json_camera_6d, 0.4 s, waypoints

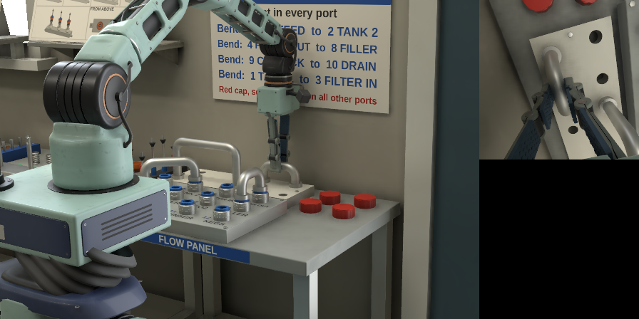R 93 7 1872, 2 97 23, -56 20 -81, 20. Base. Camera 527, -2 -97 -24
{"arm": {"position": [0.093, 0.007, 1.872], "rotation": [0.830, 0.115, -0.545, -0.557, 0.204, -0.805], "gripper": 0.020}, "base": [0.000, 0.000, 0.000]}

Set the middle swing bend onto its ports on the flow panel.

{"arm": {"position": [0.092, 0.000, 1.870], "rotation": [0.830, 0.115, -0.545, -0.557, 0.204, -0.805], "gripper": 0.000}, "base": [0.000, 0.000, 0.000]}
